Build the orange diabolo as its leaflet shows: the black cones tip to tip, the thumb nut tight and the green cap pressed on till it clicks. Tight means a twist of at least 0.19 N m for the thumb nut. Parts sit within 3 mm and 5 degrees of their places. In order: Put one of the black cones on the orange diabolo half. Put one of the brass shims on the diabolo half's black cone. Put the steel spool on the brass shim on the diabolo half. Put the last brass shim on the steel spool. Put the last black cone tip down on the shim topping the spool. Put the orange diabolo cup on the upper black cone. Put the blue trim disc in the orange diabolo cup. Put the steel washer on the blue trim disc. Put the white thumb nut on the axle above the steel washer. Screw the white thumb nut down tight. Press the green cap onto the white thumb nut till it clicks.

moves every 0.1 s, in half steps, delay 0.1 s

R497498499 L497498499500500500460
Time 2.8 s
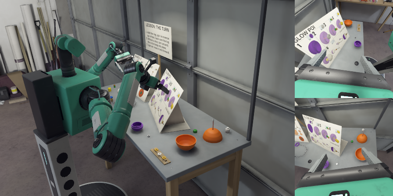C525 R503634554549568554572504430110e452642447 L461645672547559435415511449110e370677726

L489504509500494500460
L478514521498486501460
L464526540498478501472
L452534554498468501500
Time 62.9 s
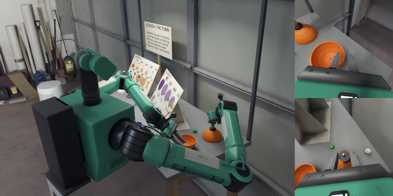C525 R576693569485570569598500521034e569682443 L532706531567569474454511412026e450645624

R497502499
hold
R497498499500500500516 L497498499500500500474
hold
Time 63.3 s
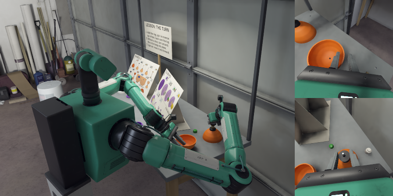C525 R576694569485570569598500521034e568683443 L532709531567569474454511412026e450647624

hold
hold
hold
hold
R499474491 L498480501
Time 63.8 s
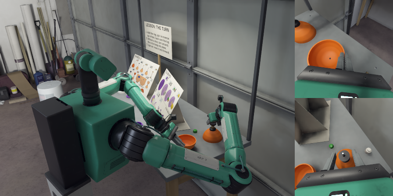C525 R576694569485570569598500521050e568683443 L532709531567569474454511412003e450647624

R498450482499500498500 L501458502
R495430473496500498500e506484498 L510440505e500448500
R485428469492498498500e513464499 L521434510502498499500e502440496
R465436468483498496500 L535442518502496499500e502446496
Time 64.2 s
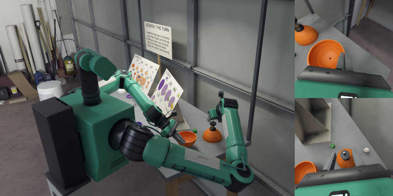C525 R576686565485571569598499521050e569680442 L533702532567569474454511412003e450641624

R449450468474496493500 L543456523499494498500e505462492
R448462478469494491500 L539468520
R461470491466492491494 L527478516
R492486510466488491500 L513490509502498499500
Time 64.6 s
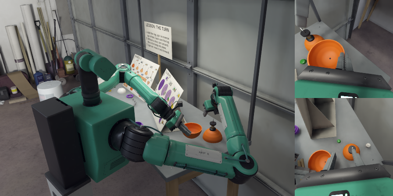C525 R568675559487582556597499524050e573671445 L541692536568569475457511410003e451632623

R527498528466484491500 L502496503
R556514543466484491500 L497498499
R571526549466488488500
R580540549469496489500
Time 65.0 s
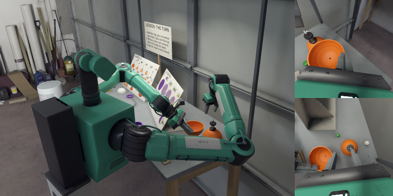C525 R572675564489594532594499534044e575662462 L543691537569569477458511410003e451631623

R582548543472502489500
R582558540473506491500
R580562537475508490500
R566570529480508491500
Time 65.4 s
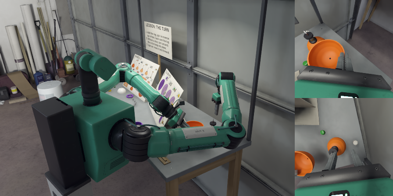C525 R590685574495599511594501534044e572656480 L543691537569569477458511410003e451631622

R546572521486506492500
R525564510
R509550504
R502528499
